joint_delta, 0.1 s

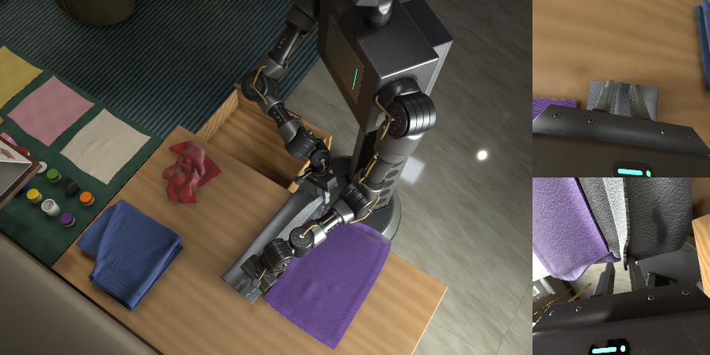R joints 49 -13 -105 88 -55 -42 -27, 244 184 838, 1 38 -93, 37 -86 -35, 24. L joints 13 4 14 80 -8 -53 19, 617 381 829, 64 9 -76, 36 -91 19, 27. Torso joints 878. Base. Camera 667 831 2482, -15 -43 -89, -93 37 -3

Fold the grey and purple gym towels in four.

R503495508516475492526503 L493499510529487478504505 B500500500
